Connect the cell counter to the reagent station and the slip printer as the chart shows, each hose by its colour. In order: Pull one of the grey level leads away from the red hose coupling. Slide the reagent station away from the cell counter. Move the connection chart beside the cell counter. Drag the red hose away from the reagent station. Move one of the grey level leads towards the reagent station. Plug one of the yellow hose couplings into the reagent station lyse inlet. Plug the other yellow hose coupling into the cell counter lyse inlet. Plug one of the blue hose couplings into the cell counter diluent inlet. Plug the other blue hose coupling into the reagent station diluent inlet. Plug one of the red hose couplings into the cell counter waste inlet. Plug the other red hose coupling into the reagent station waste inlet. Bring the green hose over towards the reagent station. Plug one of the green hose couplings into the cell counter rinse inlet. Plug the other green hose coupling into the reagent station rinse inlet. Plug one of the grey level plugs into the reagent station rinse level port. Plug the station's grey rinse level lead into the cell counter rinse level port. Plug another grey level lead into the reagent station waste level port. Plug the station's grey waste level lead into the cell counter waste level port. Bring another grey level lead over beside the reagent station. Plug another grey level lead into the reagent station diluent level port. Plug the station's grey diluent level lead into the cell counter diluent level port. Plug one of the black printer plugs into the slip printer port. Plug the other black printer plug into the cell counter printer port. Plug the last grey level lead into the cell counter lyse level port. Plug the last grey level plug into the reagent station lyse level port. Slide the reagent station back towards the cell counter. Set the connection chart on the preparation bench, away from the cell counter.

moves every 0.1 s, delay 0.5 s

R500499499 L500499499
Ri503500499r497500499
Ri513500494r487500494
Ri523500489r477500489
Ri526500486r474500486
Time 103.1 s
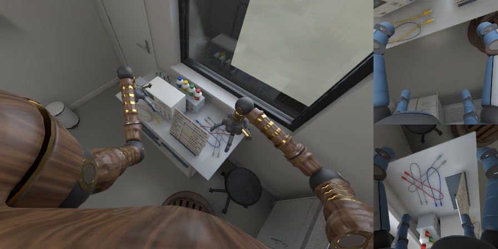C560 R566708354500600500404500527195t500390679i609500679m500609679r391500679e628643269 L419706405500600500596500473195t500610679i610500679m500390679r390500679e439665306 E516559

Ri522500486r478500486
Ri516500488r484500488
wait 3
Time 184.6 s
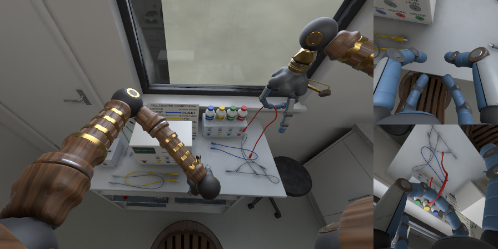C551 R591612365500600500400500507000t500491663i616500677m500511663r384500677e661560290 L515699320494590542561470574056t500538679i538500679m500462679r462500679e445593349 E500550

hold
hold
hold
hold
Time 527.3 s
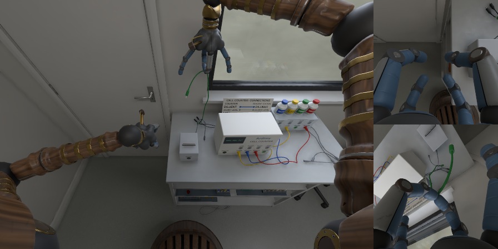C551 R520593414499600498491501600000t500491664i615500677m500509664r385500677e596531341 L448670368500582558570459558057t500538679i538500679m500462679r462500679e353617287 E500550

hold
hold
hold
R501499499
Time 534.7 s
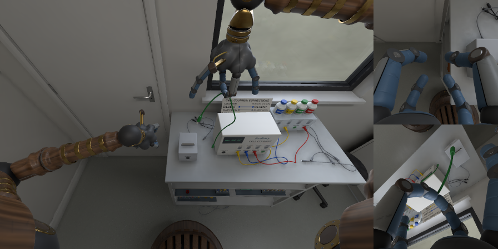C551 R534586357500600500491500600000t500491664i615500677m500509664r385500677e631525319 L449671369500582558570459558057t500538679i538500679m500462679r462500679e353617287 E500550

L500500499 B490449501
B489445501
B488441500
B488437500
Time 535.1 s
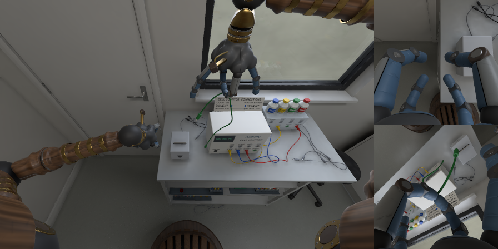C551 R534586357500600500491500600000t500491664i615500677m500509664r385500677e631526319 L449670369500582558570459558057t500538679i538500679m500462679r462500679e354617288 E500550

B487435500
B487433500
B486432500
B486432500
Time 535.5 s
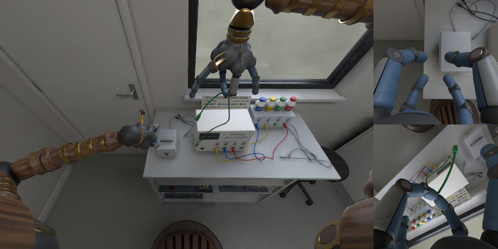C551 R534586357500600500491500600000t500491664i615500677m500509664r385500677e631526319 L449670369500582558570459558057t500538679i538500679m500462679r462500679e354617287 E500550

B487432500
B487432500
R500500499 B487434501
B487436500
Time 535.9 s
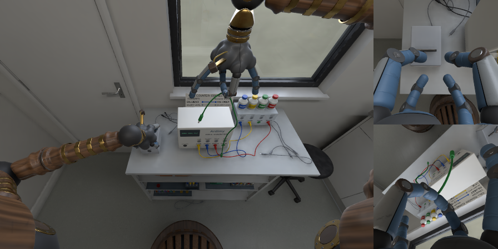C551 R534586357500600500491500600000t500491664i615500677m500509664r385500677e631526319 L448670369499582558570459558057t500538679i538500679m500462679r462500679e353617287 E500550

B488439500
B489442500
B489446500
B490450500
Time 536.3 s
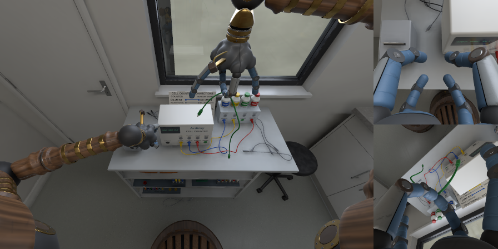C551 R534586357500600500491500600000t500491664i615500677m500509664r385500677e630526319 L448670369499582558570459558057t500538679i538500679m500462679r462500679e353617287 E500550

B491455500
B492461500
B493467500
B495472501
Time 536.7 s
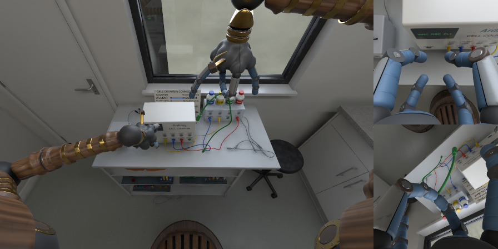C551 R533586357499600500491500600000t500491664i615500677m500509664r385500677e630526319 L448670369499582558570459558057t500538679i538500679m500462679r462500679e352617288 E500550

B496478501
R498499499 B497485500
B498492499
hold
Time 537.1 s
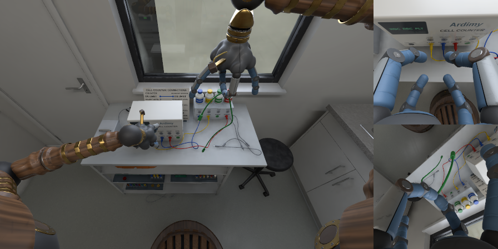C551 R533586357499600500491500600000t500491664i615500677m500509664r385500677e628526320 L448670369499582558570460558057t500538679i538500679m500462679r462500679e350617288 E500550

hold
hold
hold
hold
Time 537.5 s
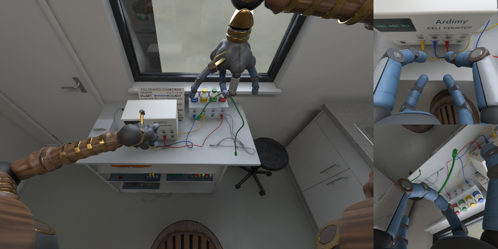C551 R533586357499600500491500600000t500491664i615500677m500509664r385500677e630526319 L448670369499582558570460558057t500538679i538500679m500462679r462500679e352617288 E500550

hold
hold
hold
hold
